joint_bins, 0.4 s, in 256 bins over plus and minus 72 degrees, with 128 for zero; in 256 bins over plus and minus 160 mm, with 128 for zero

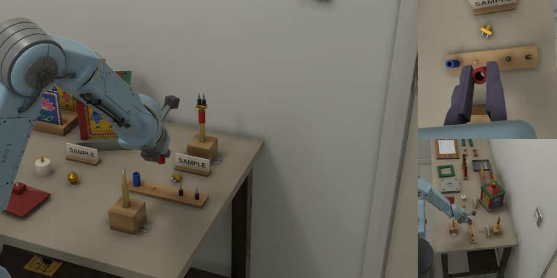R joints 66 19 42 126 53 11 89, 503 -186 131, 63 4 -77, 8 -100 1, 15. Torso joints 416. Camera -615 -755 917, 79 33 -52, 37 -93 -1

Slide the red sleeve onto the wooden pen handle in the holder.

145 98 126 139 127 163 110 41 128
